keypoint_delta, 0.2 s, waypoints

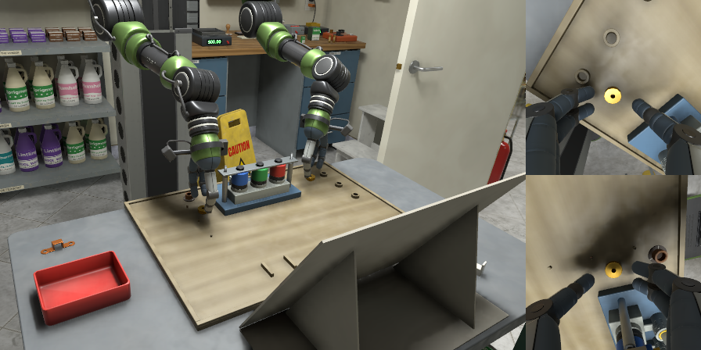R -93 476 809, -2 100 5, -40 -5 91, 46, tips 0 -32 145, 12 31 147, -12 31 147. L 158 475 997, 1 100 0, -40 0 -92, 46, tips 0 32 145, 12 -31 147, -12 -31 146. Base. Camera 523, 3 45 89, 100 -7 0

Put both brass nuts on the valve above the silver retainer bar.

R500519499495500512504501490t500507500i500493500m500493500 L500520499504500509495500490t500494500i500507500m500506500 B500500500
